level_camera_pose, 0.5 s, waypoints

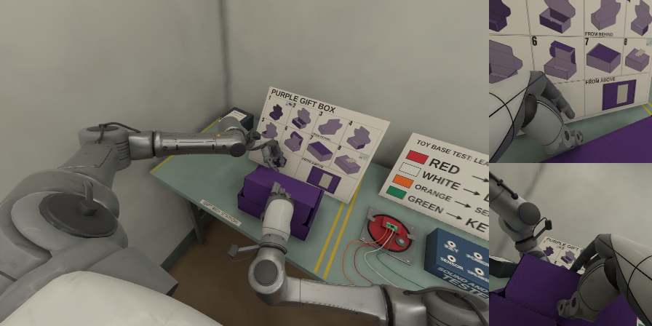R 78 526 373, 5 58 81, 32 -78 54, 28, tips 14 21 134, 16 83 135, 7 47 80, -11 44 71. L 128 587 551, 48 76 -44, -58 -10 -81, 12, tips 15 -30 134, 16 -69 136, 7 -47 80, -11 -44 71. Base. Head 33 46. Camera 659, 0 72 70, 100 0 0
R520631343505558581532422554028t500500500i500500500m500500500r500500500 L532647388548576456442490419012t500500500i500500500m500500500r500500500 B500500500 E500500

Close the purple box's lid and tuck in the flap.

R518635341493579561543448574030t500497499i500499500r500499499 L532647388548576456442490419015t500503500
